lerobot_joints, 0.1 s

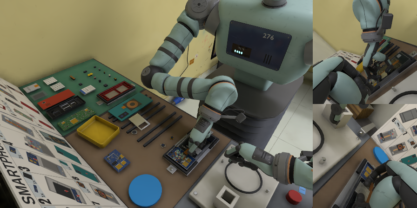R joints 60 20 -63 116 66 -140 138, 430 22 16, 2 0 -100, 100 -4 3, 9, tips 15 24 90, 15 54 91, 6 37 53. L joints 35 61 -27 115 126 -58 -35, 438 129 78, 1 -45 -89, -14 88 -45, 0, tips 18 -37 67, 15 -38 104, 5 -37 62. Torso joints 163. Base. Camera 804 197 537, -56 -52 -64, -69 73 1
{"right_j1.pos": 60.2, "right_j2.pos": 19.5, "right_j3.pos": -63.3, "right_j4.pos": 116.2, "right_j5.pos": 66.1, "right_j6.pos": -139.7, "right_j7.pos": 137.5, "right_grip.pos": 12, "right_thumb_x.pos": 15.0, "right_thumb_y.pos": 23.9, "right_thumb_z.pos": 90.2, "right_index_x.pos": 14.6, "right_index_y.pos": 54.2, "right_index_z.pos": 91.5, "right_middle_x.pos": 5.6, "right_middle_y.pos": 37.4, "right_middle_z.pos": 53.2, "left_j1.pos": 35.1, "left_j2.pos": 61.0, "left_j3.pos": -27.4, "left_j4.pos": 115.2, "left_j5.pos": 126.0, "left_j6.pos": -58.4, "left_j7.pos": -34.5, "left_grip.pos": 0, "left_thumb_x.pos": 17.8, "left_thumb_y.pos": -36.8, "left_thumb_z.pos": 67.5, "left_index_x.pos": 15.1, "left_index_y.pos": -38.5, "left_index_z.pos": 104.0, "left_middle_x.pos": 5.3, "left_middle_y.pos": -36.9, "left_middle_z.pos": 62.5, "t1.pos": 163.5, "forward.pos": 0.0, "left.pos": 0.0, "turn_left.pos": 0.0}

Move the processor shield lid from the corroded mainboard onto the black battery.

{"right_j1.pos": 60.2, "right_j2.pos": 19.5, "right_j3.pos": -63.3, "right_j4.pos": 116.2, "right_j5.pos": 66.1, "right_j6.pos": -139.6, "right_j7.pos": 137.5, "right_grip.pos": 14, "right_thumb_x.pos": 15.0, "right_thumb_y.pos": 21.9, "right_thumb_z.pos": 90.3, "right_index_x.pos": 14.7, "right_index_y.pos": 56.2, "right_index_z.pos": 91.6, "right_middle_x.pos": 5.6, "right_middle_y.pos": 37.5, "right_middle_z.pos": 54.0, "left_j1.pos": 35.1, "left_j2.pos": 61.0, "left_j3.pos": -27.4, "left_j4.pos": 115.1, "left_j5.pos": 126.0, "left_j6.pos": -58.4, "left_j7.pos": -34.5, "left_grip.pos": 0, "left_thumb_x.pos": 17.8, "left_thumb_y.pos": -36.9, "left_thumb_z.pos": 67.4, "left_index_x.pos": 14.8, "left_index_y.pos": -38.9, "left_index_z.pos": 104.8, "left_middle_x.pos": 5.3, "left_middle_y.pos": -36.8, "left_middle_z.pos": 62.7, "t1.pos": 163.4, "forward.pos": 0.1, "left.pos": 0.1, "turn_left.pos": 0.0}
